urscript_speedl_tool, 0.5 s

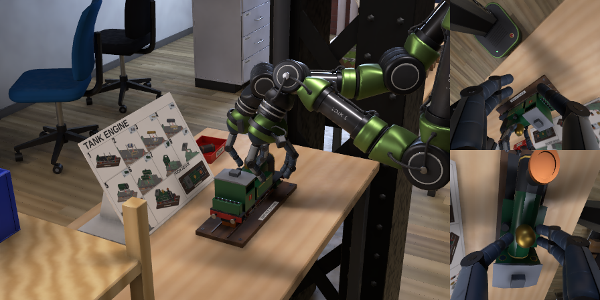R 54 752 1543, 14 99 -3, 97 -14 -22, 36, tips 0 -27 146, 12 26 146, -12 26 147. L 102 673 1312, 13 99 4, -96 14 -24, 38, tips 0 28 146, 12 -27 147, -12 -27 147. Base. Camera 1756, -1 42 91, 100 2 0

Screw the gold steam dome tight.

speedl(in_tool([0.002, 0.001, 0.001, 0.01, -0.07, 0.48]), a=5) # right
rq_move(212) # right
set_thumb([0.000, 0.002, 0.000]) # right
set_index([0.000, -0.006, 0.000]) # right
set_middle([0.000, -0.009, 0.000]) # right
speedl(in_tool([0.000, 0.000, 0.000, 0.00, 0.00, 0.00]), a=5) # left
rq_move(179) # left
set_thumb([0.000, 0.000, 0.000]) # left
set_index([0.000, 0.000, 0.000]) # left
set_middle([0.000, 0.000, 0.000]) # left
set_base([0.000, 0.000, 0.000])
